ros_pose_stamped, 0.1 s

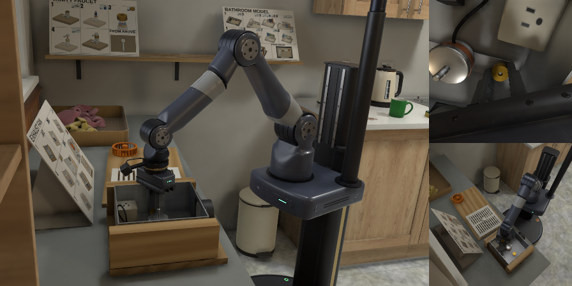R 576 -17 49, 0 0 -100, 21 -98 0, 24. Base. Camera 1081 911 593, -57 -76 -31, -81 59 6
pose: {position: {x: 0.5758, y: -0.0167, z: 0.0485}, orientation: {x: 0.995, y: 0.104, z: -0.001, w: 0.001}}
gripper: {position: 0.0244}
base: {forward: 0.0000, left: 0.0000, turn_left: 0.000}

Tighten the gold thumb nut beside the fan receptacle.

pose: {position: {x: 0.5756, y: -0.0161, z: 0.0487}, orientation: {x: 0.995, y: 0.097, z: -0.002, w: 0.001}}
gripper: {position: 0.0000}
base: {forward: 0.0001, left: 0.0000, turn_left: 0.000}
